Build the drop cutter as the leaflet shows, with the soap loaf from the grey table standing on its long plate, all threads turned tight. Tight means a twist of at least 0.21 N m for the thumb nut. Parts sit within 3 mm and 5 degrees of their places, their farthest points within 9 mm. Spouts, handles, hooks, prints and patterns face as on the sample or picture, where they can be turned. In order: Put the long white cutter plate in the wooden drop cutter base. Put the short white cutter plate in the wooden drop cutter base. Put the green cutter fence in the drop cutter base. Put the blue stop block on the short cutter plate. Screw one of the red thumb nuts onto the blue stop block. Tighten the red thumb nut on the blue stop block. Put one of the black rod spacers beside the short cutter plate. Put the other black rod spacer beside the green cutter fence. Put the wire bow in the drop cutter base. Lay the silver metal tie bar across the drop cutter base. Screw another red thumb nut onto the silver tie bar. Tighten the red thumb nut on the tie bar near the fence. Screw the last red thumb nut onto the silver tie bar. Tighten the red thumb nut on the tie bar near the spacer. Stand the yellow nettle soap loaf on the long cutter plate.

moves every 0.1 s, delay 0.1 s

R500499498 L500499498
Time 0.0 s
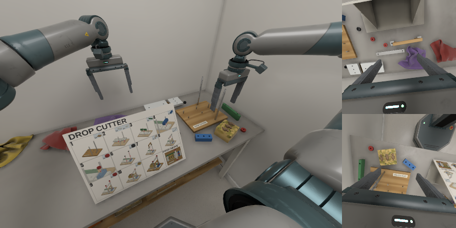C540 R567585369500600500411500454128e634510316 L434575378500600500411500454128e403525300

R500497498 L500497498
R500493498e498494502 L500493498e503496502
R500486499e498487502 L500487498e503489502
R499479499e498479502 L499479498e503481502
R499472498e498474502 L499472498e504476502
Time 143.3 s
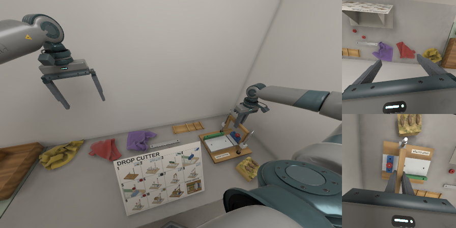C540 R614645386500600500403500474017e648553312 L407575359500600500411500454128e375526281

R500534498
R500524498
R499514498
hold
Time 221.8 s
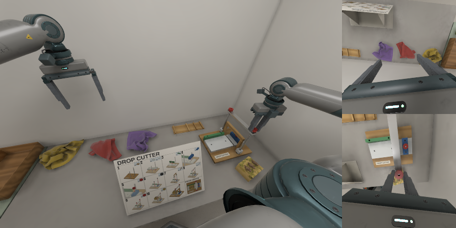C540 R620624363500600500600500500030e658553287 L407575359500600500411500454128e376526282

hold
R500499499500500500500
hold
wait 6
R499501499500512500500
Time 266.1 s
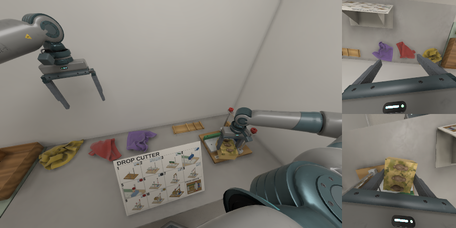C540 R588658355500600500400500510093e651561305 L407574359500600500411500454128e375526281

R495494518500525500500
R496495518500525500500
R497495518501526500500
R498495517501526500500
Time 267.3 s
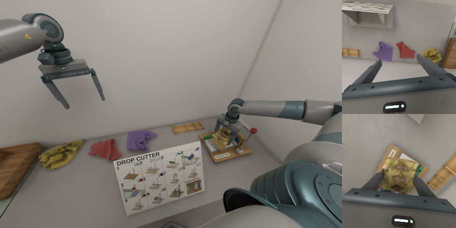C540 R587656373500600500441500581093e645559317 L407574359500600500411500454128e375526281

R506499517500524500500
R505501514500520500500
R504504511501516500500
R502509506501511500500
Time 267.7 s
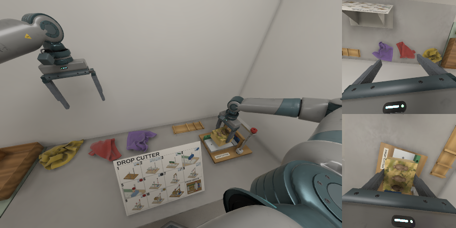C540 R589657379500600500464500593093e643558320 L407574358500600500411500454128e375526281

R501512503
R500510500
hold
hold
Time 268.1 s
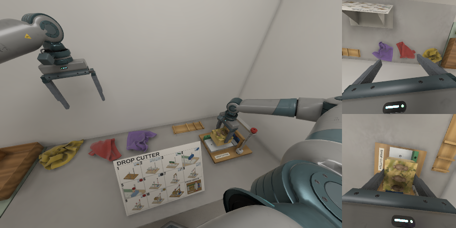C540 R590661381500600500473500596093e642558322 L407574358500600500411500454128e375526281

hold
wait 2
R500496499500501500500
R499496498
hold
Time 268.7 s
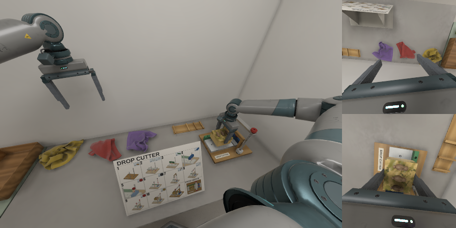C540 R590662381500600500473500596093e642558322 L407574358500600500411500454128e375526281

R499496498
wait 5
R500497499
R500498499500500499500
R500500499
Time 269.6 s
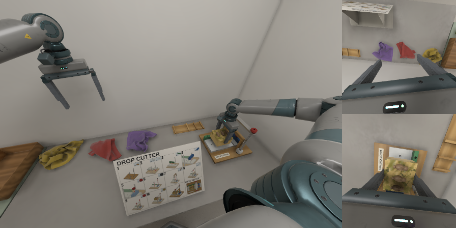C540 R590662381500600500474500596093e642558322 L407574358500600500411500454128e375526281

R500502499
R500503499
R500504498
R500504498
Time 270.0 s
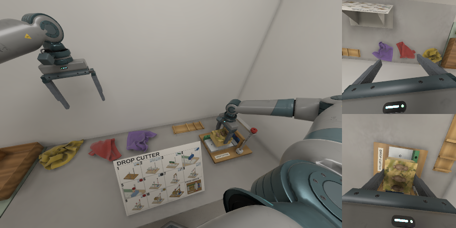C540 R590663381500600500474500596093e641559323 L407574358500600500411500454128e375526281

R500504498
R500504499
R499504499
R499504499
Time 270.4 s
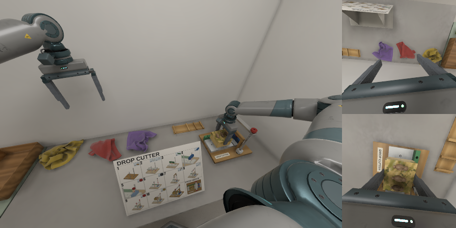C540 R590666381500600500474500596093e641559323 L407574358500600500411500454128e375526281

R499504499
R500504498
R500504498
R500505498
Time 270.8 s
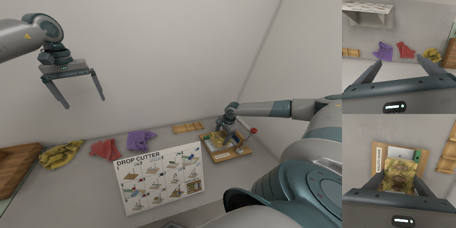C540 R590668381500600500474500596093e640559325 L407574358500600500411500454128e375526281

R499505498
R499503499
hold
R500499498
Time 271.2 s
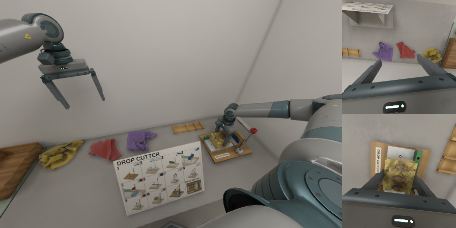C540 R590670381500600500474500596093e639559326 L407574358500600500411500454128e375526281

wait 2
R500498498
R500499498500500500512
R500498499
hold
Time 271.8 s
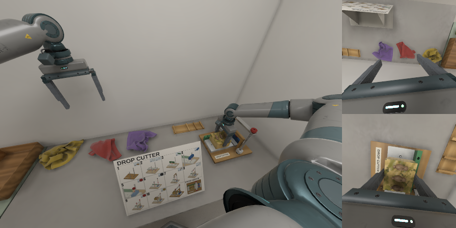C540 R590670381500600500474500596105e639560325 L407574359500600500411500454128e375526281

hold
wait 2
R499486498
R499471498
R499451498
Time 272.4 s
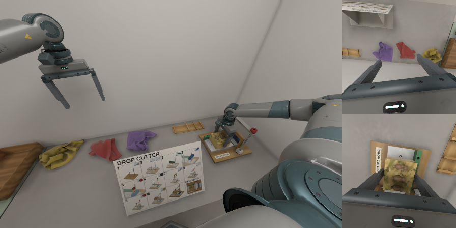C540 R590669381500600500474500596105e640559324 L407574359500600500411500454128e376526281

R500438499
R500430498
R500429498
R500438498
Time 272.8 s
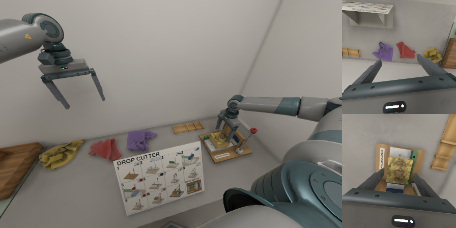C540 R590653381500600500474500596105e644558320 L407574359500600500411500454128e375526281

R499451499
R500468498
hold
hold
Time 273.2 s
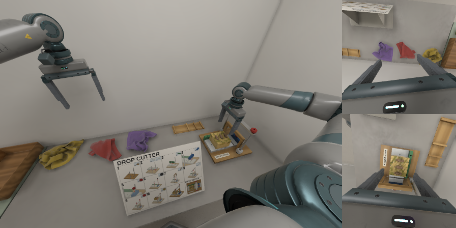C540 R590637381500600500474500596105e646557317 L407574359500600500411500454128e376526281

hold
hold
R499499499
hold
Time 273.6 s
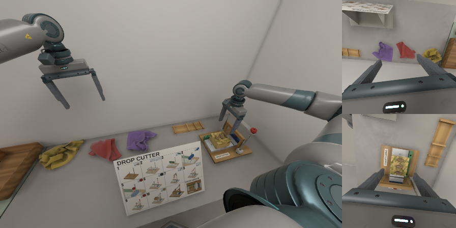C540 R590635381500600500474500596105e646557316 L407574359500600500411500454128e375526281

hold
hold
R499499499
hold
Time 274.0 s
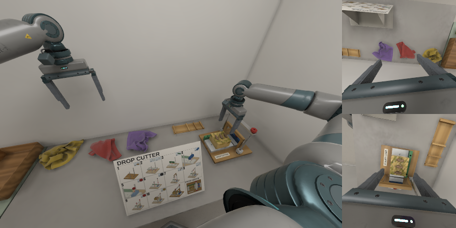C540 R590635381500600500474500596105e646557316 L407574359500600500411500454128e376526281

hold
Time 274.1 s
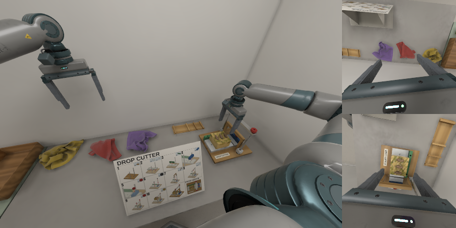C540 R590635381500600500474500596105e645557317 L407574359500600500411500454128e375526281

hold
hold
hold
hold
hold
hold
R500499499
done
